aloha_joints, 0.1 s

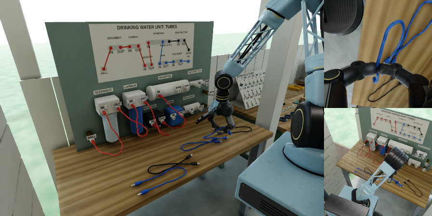R joints 61 30 50 138 -56 33 32, 471 -150 136, 1 -8 -100, 100 6 1, 0, tips 0 -13 156, 30 126 155, 0 8 158, -30 125 156. Torso joints 534. Base. Camera 8 627 636, 71 -58 -39, -64 -76 -3
[1.072, 0.532, 0.879, 2.401, -0.983, 0.580, 0.562, 0.00, 0.000, -0.013, 0.156, 0.030, 0.126, 0.155, 0.000, 0.008, 0.158, -0.030, 0.125, 0.156, 0.534, 0.000, 0.000, 0.000]

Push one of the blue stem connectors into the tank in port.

[1.127, 0.518, 0.875, 2.395, -0.933, 0.583, 0.540, 0.00, 0.000, 0.001, 0.147, 0.030, 0.127, 0.155, 0.000, -0.015, 0.142, -0.030, 0.126, 0.156, 0.534, 0.000, 0.000, 0.000]
